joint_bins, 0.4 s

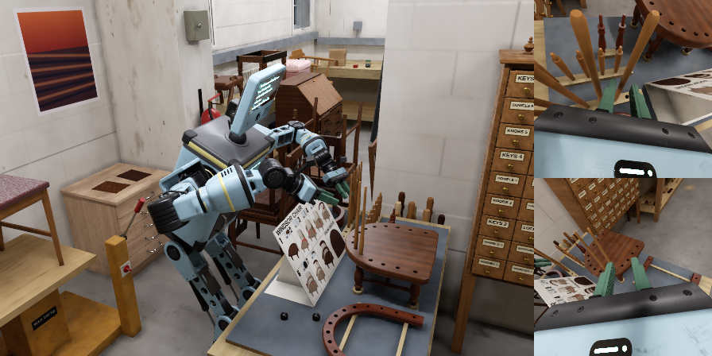R joints 149 69 -100 105 -71 47 -2, 578 -280 1206, 67 55 -50, 63 -77 -1, 30. L joints 99 84 -83 134 -127 41 39, 486 292 953, 68 -33 -65, -44 -90 0, 24. Torso joints 407. Base. Camera 890 -1379 1755, -40 83 -39, 91 42 -2

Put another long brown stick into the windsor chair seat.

129 128 128 129 128 129 129 69 141 115 107 117 117 122 138 56 127 128 128 128
